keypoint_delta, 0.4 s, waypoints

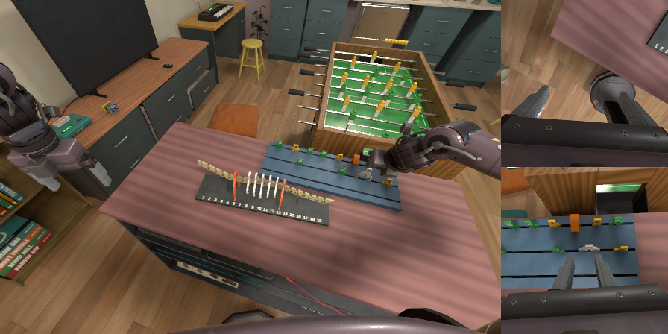R 420 536 453, 13 85 51, 97 0 -25, 32. L -411 411 295, 0 100 0, 99 0 11, 110. Base. Head -7 50. Camera 677, 0 77 64, 100 0 0

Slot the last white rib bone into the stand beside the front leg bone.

R506505503509499502507499495 L499500500501500500501501500 B500500500
